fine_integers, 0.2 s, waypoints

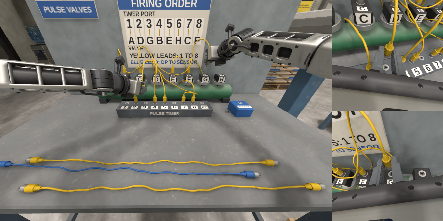R 764 -212 223, 89 17 -43, 19 -98 0, 16. L 637 110 124, 82 -38 -44, -42 -91 0, 16. Base. Head 0 32. Camera 130 0 327, 84 0 -54, 0 -100 0
76382,-21173,22347,-25601,-2409,-16235,1618,63690,10951,12431,24270,-5349,15216,1617,0,0,0,10,5651

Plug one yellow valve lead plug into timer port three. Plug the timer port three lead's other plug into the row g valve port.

76782,-21173,20547,-25720,-2543,-16100,16,62890,10950,10231,24213,-5259,15289,18,-31,-1,-1,15,5652
